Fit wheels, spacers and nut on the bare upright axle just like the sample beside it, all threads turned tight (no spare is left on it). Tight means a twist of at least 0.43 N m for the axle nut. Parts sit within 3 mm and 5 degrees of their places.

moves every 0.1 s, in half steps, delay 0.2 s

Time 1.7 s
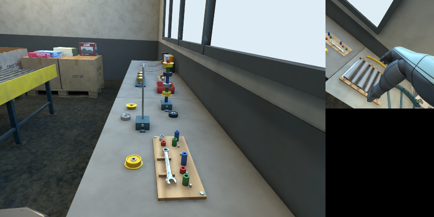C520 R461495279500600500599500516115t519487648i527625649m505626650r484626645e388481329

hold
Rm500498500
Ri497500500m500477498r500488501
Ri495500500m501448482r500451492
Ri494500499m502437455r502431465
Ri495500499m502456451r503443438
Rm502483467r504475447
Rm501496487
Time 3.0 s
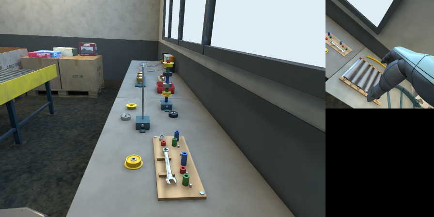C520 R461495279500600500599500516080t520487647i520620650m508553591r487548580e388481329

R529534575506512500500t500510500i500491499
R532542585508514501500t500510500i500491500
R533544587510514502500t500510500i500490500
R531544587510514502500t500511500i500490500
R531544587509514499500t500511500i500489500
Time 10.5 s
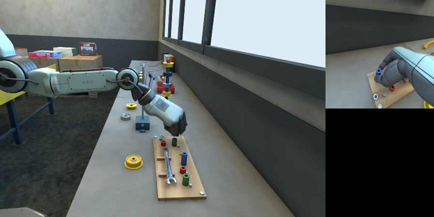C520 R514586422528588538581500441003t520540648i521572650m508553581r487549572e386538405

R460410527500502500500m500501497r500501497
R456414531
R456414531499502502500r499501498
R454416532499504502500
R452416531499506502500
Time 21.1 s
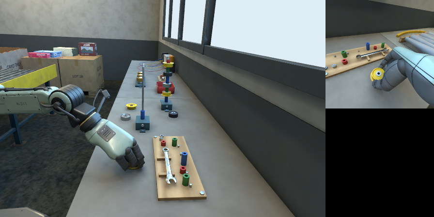C520 R479597385531588536575500434026t519524649i520585650m508552586r487548576e351550398

R500496500m500500496r500500497
R499476504m500500496r500501497
R500452511m500500496r500501497
R500430528
R501418548m500501497r500501497
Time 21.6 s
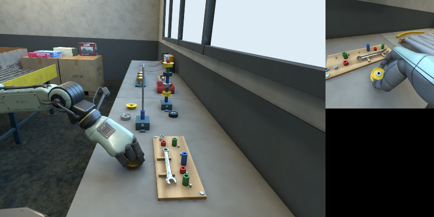C520 R479593386531588536575500434026t519524648i520585650m508553580r487549572e351550398

R503416561500502500500
R503416565500504500500
R501418566m500501499r500502499
R500418568
R502418569
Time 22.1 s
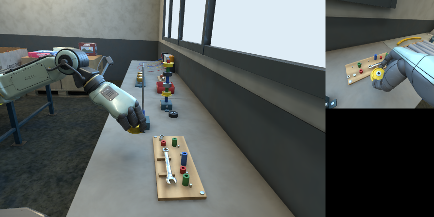C520 R479571400532588535574500433026t519524648i520585650m508554576r487550568e353549400

R503420572502500501500
R502420574
R500422573499500502500
R500424575
R501424575499498502500
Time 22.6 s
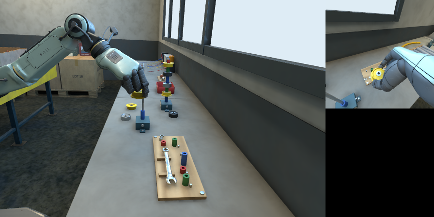C520 R479548420532588535573500432026t519524648i520585650m508554576r487552567e363547404

R501424577499496502500
R501430577499496502500
R501442582502496501500
R501458582502496501500
R502482567
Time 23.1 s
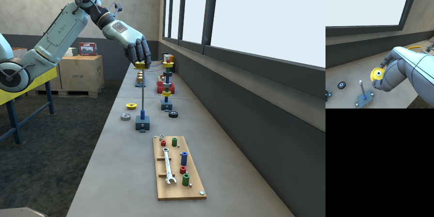C520 R479528441531589534574500433026t519524648i520585650m508554576r487552567e378541415

R502504546
R500508522
R500502506
R500500500501498498500
hold
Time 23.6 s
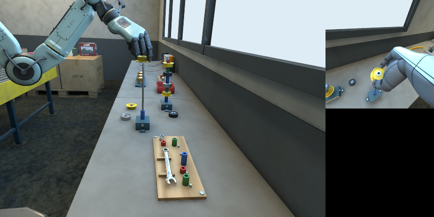C520 R479526454530589535575500434026t519524648i520585650m508554576r487552567e382537424

hold
hold
R500504500
R498508499
R498510499
R500510500
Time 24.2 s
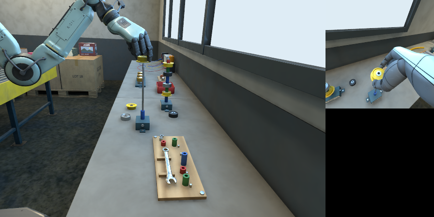C520 R480526454531588536576500435026t519524648i520585650m508554576r487552567e381538423

R500510500
R500510500
R500506500
hold
hold
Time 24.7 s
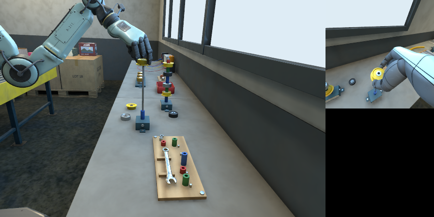C520 R479529454531588536576500435026t519524648i520585650m508554576r487552567e380539422

R500518500
R500540500
R500564500
R498578499
R498588499
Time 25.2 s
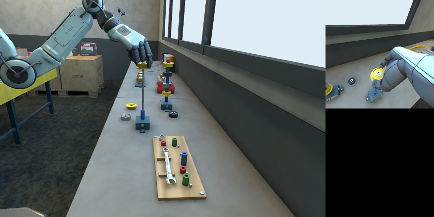C520 R479534455531588535576500435026t519524648i520585650m508554576r487552567e377540421

R500590500
R500590500
R498590499
R498586499
R498578499
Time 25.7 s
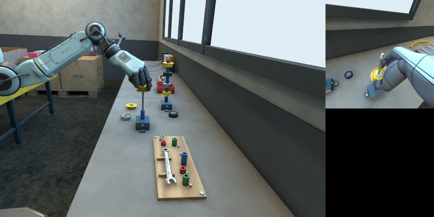C520 R479558455530588535576500435026t519524648i520585650m508554576r487552567e367545416

R500560500
R500540500
R498520499
hold
R500498500
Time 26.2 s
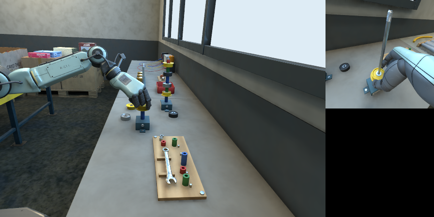C520 R479577455531588536576500435026t519524648i520585650m508554576r487552567e361547413

hold
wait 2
R500502500t500509499i501491499
Rt500501500i500499500
R500502500t500499500i500501500
hold
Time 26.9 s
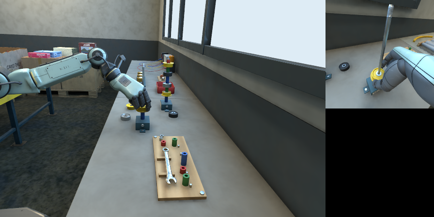C520 R479578455531588536576500435027t519524648i520585650m508554576r487552567e361547413

Rt500499500
Ri500501500
Rt500495500i500505500m500500501r500500501
Rt500492500i500510500m500499506r500498505
Rt500494500i500508500m500499507r500499506
Rt500498500i500504500m500500507r500499506
Rm499500507r500499506
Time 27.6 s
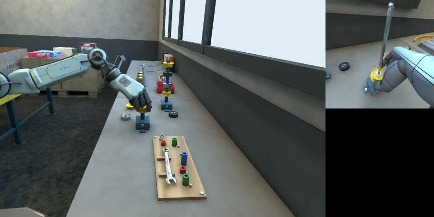C520 R479578455531588536576500435037t519518649i519593650m508554578r487551569e361547413

R495490492t500501500i500499500m499499506r500498505
R484474479m500499504r500498504
R481468459503508497500
R486470430509518493500
R499486412509526493500
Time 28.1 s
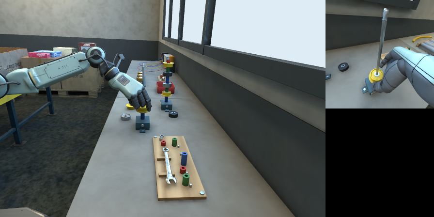C520 R478575452531588535576500435039t519516649i519596650m508552589r487549579e360547412

R519506409507530494500
R542520417501534496500
R555528433498536499500
R565528446497536503500
R570530452495536507500
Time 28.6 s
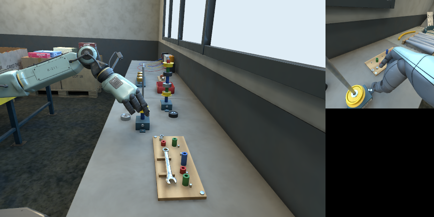C520 R481573430544584532557501418039t519516649i519596650m508552589r487548580e357548407

R570528456495536507500
R567526459497534507500
R558522464497530507500
R545516476498522506500
R529510485499514504500
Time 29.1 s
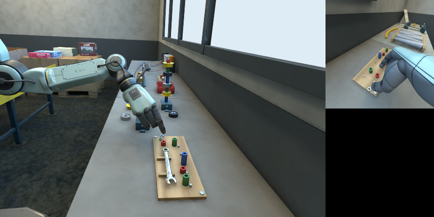C520 R500582416547587514527501404039t519516649i519596650m508552589r487548580e378541412

hold
hold
hold
hold
R506510500t500503500i500497500
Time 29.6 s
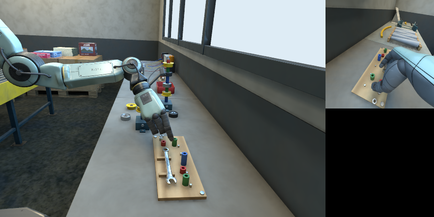C520 R506584411546589508516501401039t519516649i519596650m508552589r487548580e388536414

R512522502t500505500i500495500
R516530502i500495500
R518532503t500504500i500494500
R516530502t500504500i500494500
R512524502i500494500
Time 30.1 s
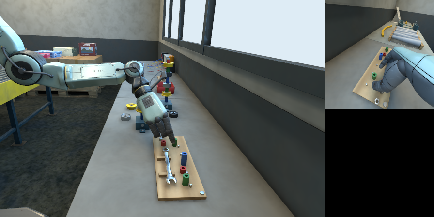C520 R509588412546589508516500401033t519520649i519591650m508552589r487548580e391534415

R506514500t501504500i501494500
R504506500t501504500i501494500
Rt500504500i500494500
Rt500504500i500494500
Rt500504500i501494500
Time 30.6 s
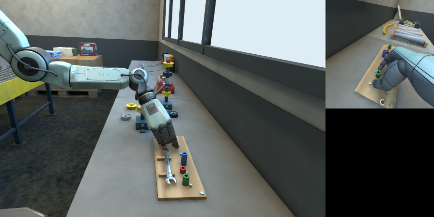C520 R512594412546588508516501401023t520526649i520582650m508552589r487548580e395531416

Rt500505500i501494500
Rt500505500i501494500
Rt500505500i501494500
Rt500505500i501494500
Rt500505500i501494500
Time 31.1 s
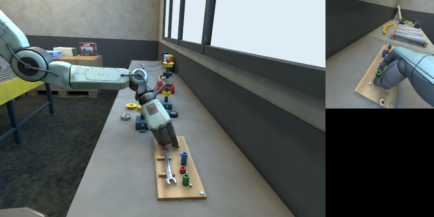C520 R512594412546589508516501401011t520532649i521573650m508552589r487548580e395531416

Rt500501500i500498499
Rt500504499i500494498r500500499
Rt500509497i501490496m500500496r500500497
Rt501512497i502487496r500500496
Rm500500496r500500496
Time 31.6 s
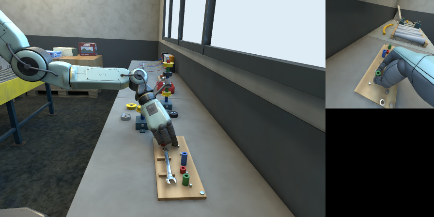C520 R512594412546589508516500401006t520536649i522569651m508552589r487548579e395531416

Ri502487496m500500496r500500497
Rm500500496r500500497
Rm500500496r500500497
R501496503m500500496r500501497
R499476502m500500496r500501497
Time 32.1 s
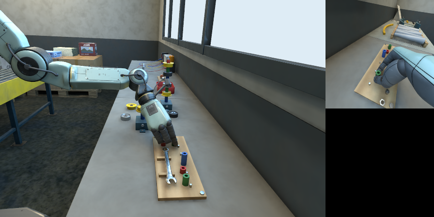C520 R512594412546589508516500401004t520537649i522568651m508553582r487548574e395531416

R497454501498496499500
R486440503500488500500t500510497i502489496m500501497r500501498
R478432507499482502500t500511497i502488496r500501498
R473426509499478504500i502489496r500501498
R469420525499474504500t501512497i502489496r499502499
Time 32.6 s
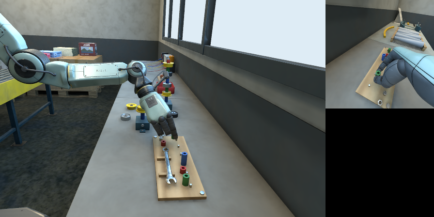C520 R510585413545589510520500402004t520537649i522568650m508553577r487550569e391534415

R466416539499472504500
R465416547499472504500r500501500
R466418549499474504500
R469416554499476504500
R469418554501476503500
